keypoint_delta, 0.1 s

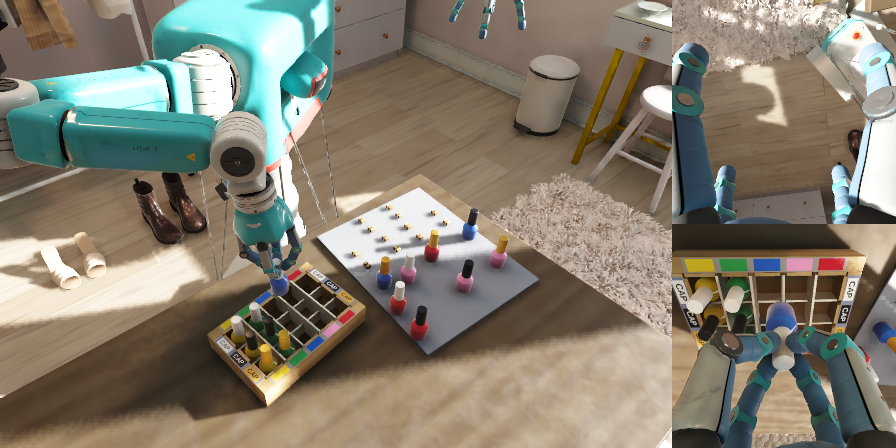R -100 547 493, 12 99 -3, 99 -12 1, 10, tips 0 -12 122, 11 0 122, 0 11 122, -12 0 123. L 321 389 1054, 0 100 0, -33 0 -94, 126, tips 0 73 123, 73 0 123, 0 -73 123, -73 0 123. Base. Camera 692, -1 68 73, 100 1 0

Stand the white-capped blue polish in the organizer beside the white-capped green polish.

R487521496507499500487502499t500514492i479500486m500479487r522500486 L501501500 B500500500
